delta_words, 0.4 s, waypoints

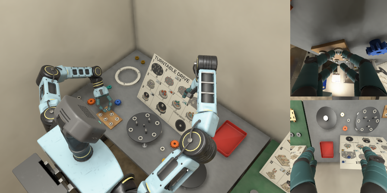R 193 931 692, 0 100 0, -71 0 70, 112, tips 19 -66 131, 19 66 131, -19 66 131, -19 -66 131. L -271 1273 907, 26 73 -63, 92 0 39, 14, tips 18 15 131, 19 -15 131, -19 -11 131, -19 11 131. Base. Camera 1310, -3 79 61, 100 4 0

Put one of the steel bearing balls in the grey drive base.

R away 1 L down 3 tipaway 0 close 14t500496499i500504499m500507498r500493498 B500500500
